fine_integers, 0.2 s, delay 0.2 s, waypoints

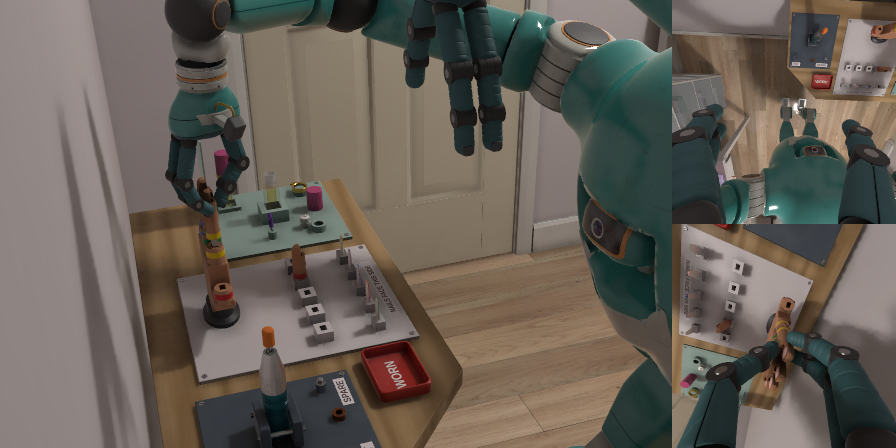R 596 -196 982, 6 2 -100, 91 41 6, 6, tips 0 -13 145, 12 11 146, -12 10 147. L 417 139 1208, 0 0 -100, 0 -100 0, 126, tips 0 75 145, 12 -74 147, -12 -74 147. Base. Camera 668 794 1484, -20 -85 -49, -97 25 -5
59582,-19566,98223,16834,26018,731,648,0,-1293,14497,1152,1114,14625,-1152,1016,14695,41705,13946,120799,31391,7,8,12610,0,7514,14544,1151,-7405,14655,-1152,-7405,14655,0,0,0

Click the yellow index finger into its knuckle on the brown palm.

59582,-19566,97623,16842,26004,735,0,0,-90,13996,1152,197,14208,-1151,-48,14285,41748,13940,120897,31389,19,26,12610,0,7514,14544,1152,-7405,14655,-1151,-7405,14655,33,19,1
